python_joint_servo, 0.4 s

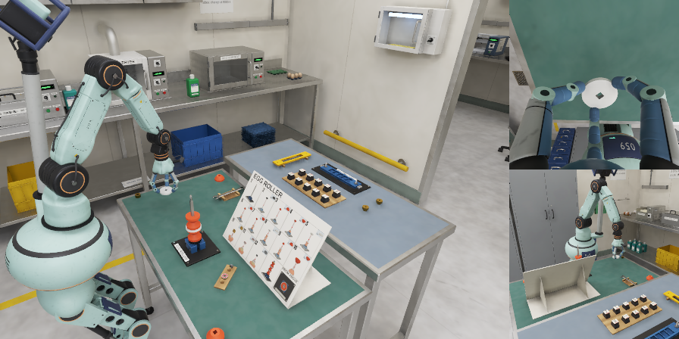R joints -18 20 126 -7 25 142, 349 118 92, 1 0 -100, -47 -88 0, 51, tips 0 -24 146, 33 19 147, -33 20 147. Torso joints 262. Base. Camera -50 -1179 902, 49 72 -48, 83 -56 1
arm.servo_j([-0.311, 0.349, 2.204, -0.117, 0.439, 2.478])
arm.gripper.move(0.051)
arm.move_thumb(0.000, -0.024, 0.146)
arm.move_index(0.033, 0.019, 0.147)
arm.move_middle(-0.033, 0.020, 0.147)
torso.move(0.262)
base.move(0.000, 0.000, 0.000)

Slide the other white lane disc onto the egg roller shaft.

arm.servo_j([-0.065, 0.161, 2.241, -0.054, 0.604, 2.384])
arm.gripper.move(0.036)
arm.move_thumb(0.000, -0.019, 0.144)
arm.move_index(0.022, 0.016, 0.144)
arm.move_middle(-0.023, 0.016, 0.144)
